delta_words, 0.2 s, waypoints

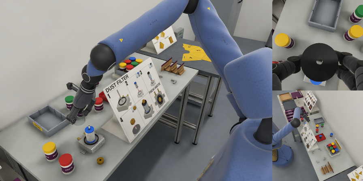R -253 607 683, -37 92 16, 41 1 91, 50, tips 0 -36 176, 15 37 178, -15 36 178. Base. Camera 774, 1 56 83, 100 -1 0

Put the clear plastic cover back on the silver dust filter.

R right 36 up 12 near 17 cw 5 tipright 1 close 15t500512497i500490498m500490498 B500500500
